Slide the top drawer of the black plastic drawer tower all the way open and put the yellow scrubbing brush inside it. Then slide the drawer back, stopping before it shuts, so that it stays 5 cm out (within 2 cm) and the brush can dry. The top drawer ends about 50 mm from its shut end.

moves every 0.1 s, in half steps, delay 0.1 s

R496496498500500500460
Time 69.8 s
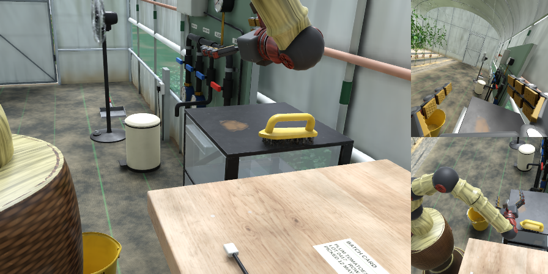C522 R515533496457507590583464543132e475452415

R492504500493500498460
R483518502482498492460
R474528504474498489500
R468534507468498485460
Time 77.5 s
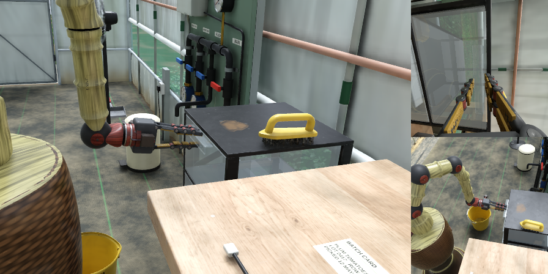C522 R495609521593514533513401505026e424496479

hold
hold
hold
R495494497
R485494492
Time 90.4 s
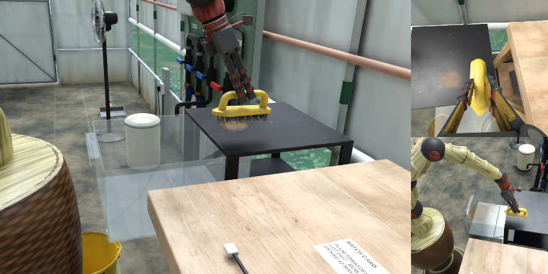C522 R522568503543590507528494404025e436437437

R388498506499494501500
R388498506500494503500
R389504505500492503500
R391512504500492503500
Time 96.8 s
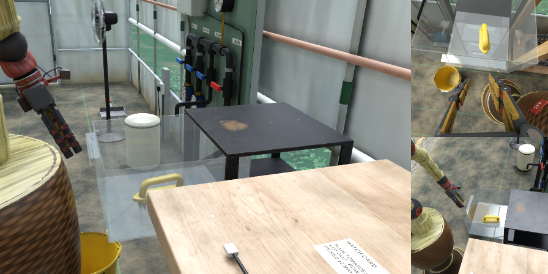C522 R414605488536592515547496412050e396445432

R499534496
R500514497
hold
R501496499501500501500
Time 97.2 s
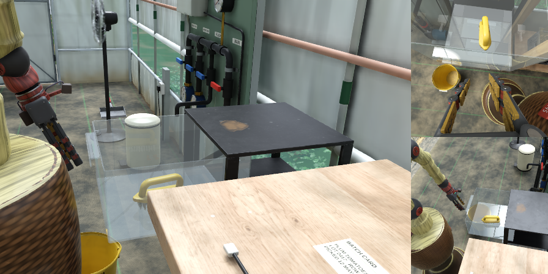C522 R414612488535592515547496412050e395452436

hold
R501498499500500500460
R508498500500500500460
R520498504500500500460
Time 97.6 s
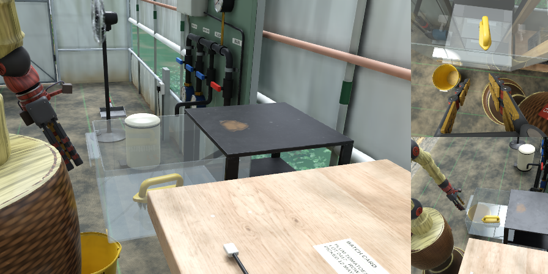C522 R414612488535592515547497412050e396452436

R531496507
R538496512
R546496515500500500460
R554496519500500500463
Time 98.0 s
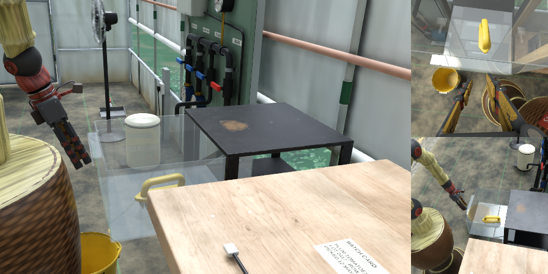C522 R422612490535593515547497412028e400452438

R565496522
R574494525
R582494529501498499500
R589494531
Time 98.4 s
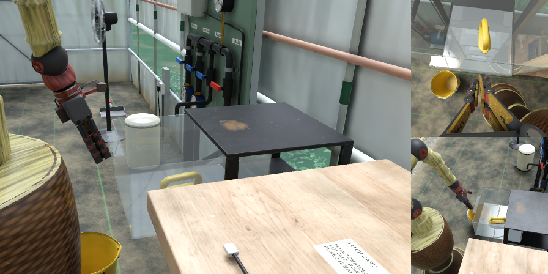C522 R435612495534593514547497412000e405452441

R592494531
R595494531
R595494531
R592494531
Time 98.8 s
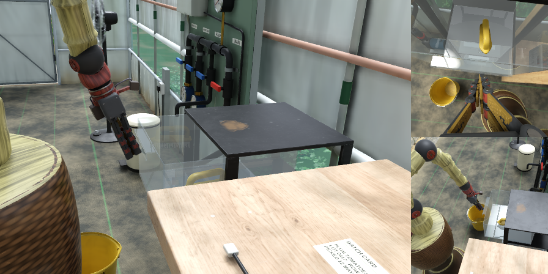C522 R458611503534593515547497412000e419454448

R583494527
R572494524
R560494519
R549494516
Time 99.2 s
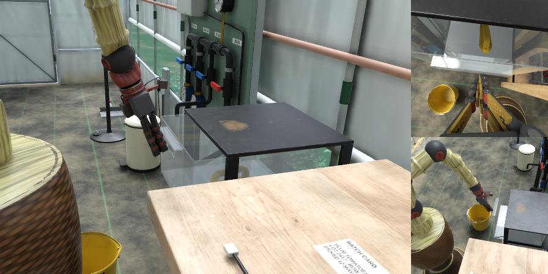C522 R472611508534593515547497412000e427455452

R535494512
R522494507
R513494502
hold
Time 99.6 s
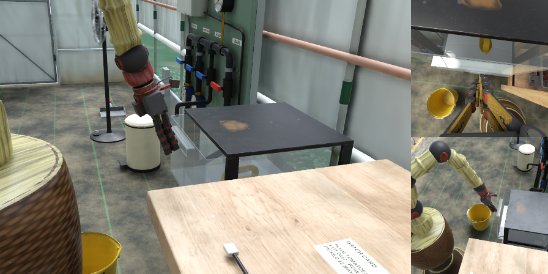C522 R479611510534593515547497412000e431456455

hold
hold
R483490493500500500540
R464482487500500500540
R443464475500500500540
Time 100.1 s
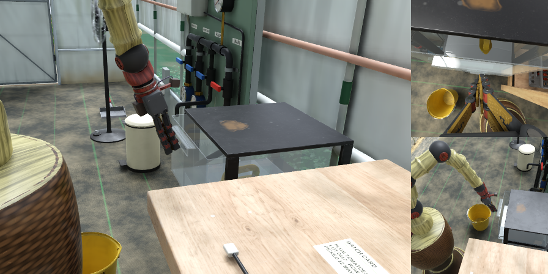C522 R478611510534593515547497412000e431455454

R435446472501500499540
R441426475500500500540
R456414480499500501540e463440458
R470416487499500501540
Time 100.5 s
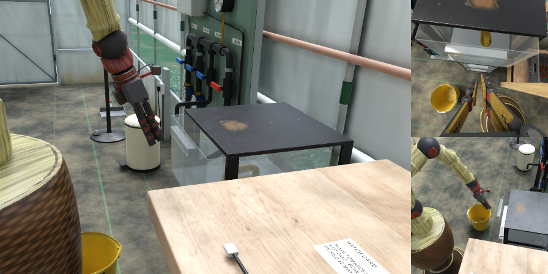C522 R466600506535592516547497412013e421446446

R475428487499500501540
R484446491499500501540
R489462494499502501540
R496482496499502501540
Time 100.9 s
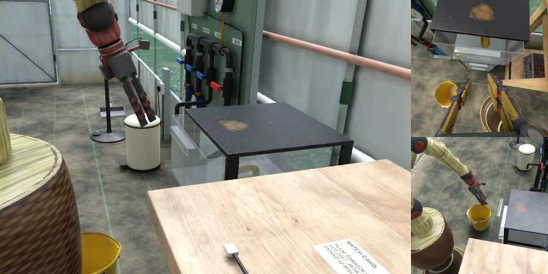C522 R460583504535592516547497412053e415434435

R499494496499500501540
R500498497500500500540
R500496497500500500540
R500496497500500500540
